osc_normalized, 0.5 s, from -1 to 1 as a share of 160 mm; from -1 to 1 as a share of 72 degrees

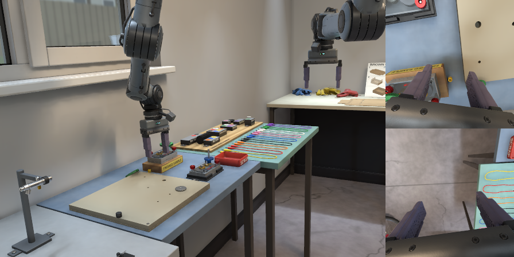R 508 -95 1099, 0 0 -100, 0 100 0, 94. L 246 446 890, -2 -5 -100, -89 46 0, 64. Base. Camera -828 -188 1239, 89 40 -21, 40 -91 -6

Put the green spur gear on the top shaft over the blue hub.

[0.000, 0.000, 0.000, 0.000, 0.000, 0.000, -1.00, -0.256, 0.494, -0.144, -0.013, 0.001, 0.239, -0.36, 0.000, 0.000, 0.000]
